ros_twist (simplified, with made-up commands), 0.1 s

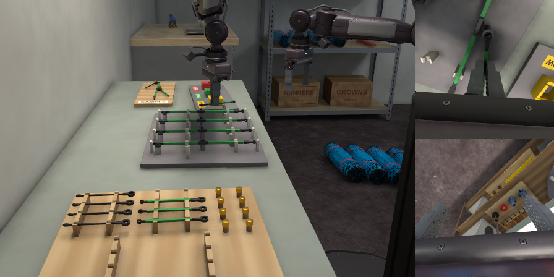R 352 -149 81, 0 0 -100, 0 100 0, 110. L 485 122 61, 0 1 -100, 87 -50 0, 4. Base. Camera -298 1131 412, 59 -73 -35, -78 -63 0

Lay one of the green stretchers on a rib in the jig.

right_twist: {linear: {x: 0.000, y: 0.000, z: 0.000}, angular: {x: 0.00, y: 0.00, z: 0.00}}
right_gripper: {position: 0.110}
left_twist: {linear: {x: 0.002, y: 0.002, z: -0.007}, angular: {x: 0.00, y: 0.00, z: 0.00}}
left_gripper: {position: 0.000}
cmd_vel: {linear: {x: 0.000, y: 0.000}, angular: {z: 0.00}}
